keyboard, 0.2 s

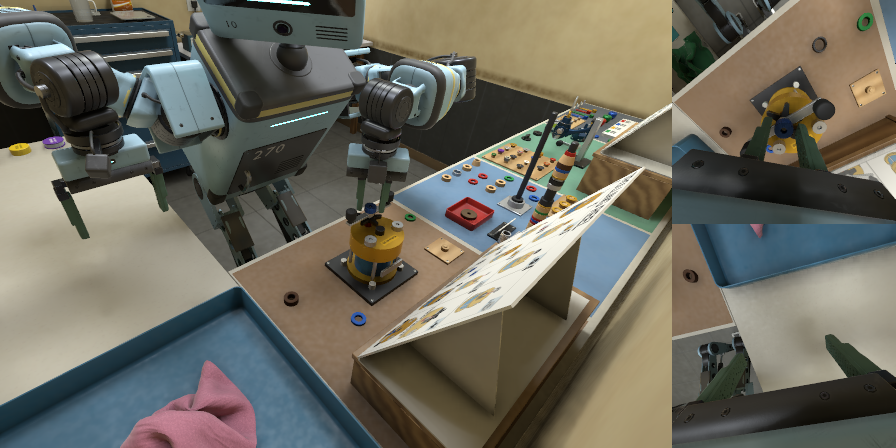R -319 367 475, 0 100 0, -75 0 -66, 110. L 97 414 612, 0 100 1, 100 0 -8, 34. Base. Camera 577, 4 61 79, 100 -6 0

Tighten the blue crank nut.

L> q24
